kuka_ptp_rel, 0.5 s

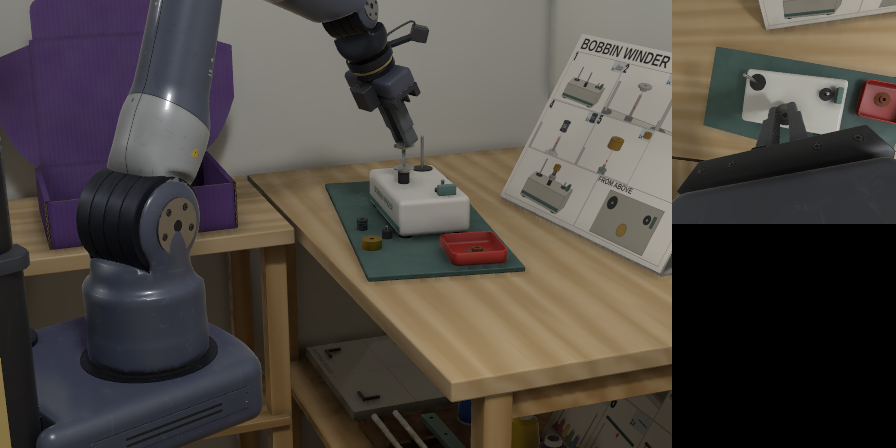R joints -16 29 82 -13 44 -151, 599 120 943, 46 -3 -89, -9 -100 -1, 14. Torso joints 400. Base. Camera -562 -1095 1337, 61 73 -30, 76 -65 -2

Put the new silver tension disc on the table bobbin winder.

PTP_REL {A1 -0.16, A2 -0.30, A3 0.50, A4 -0.15, A5 -0.17, A6 0.28}
GRIP(0.0)
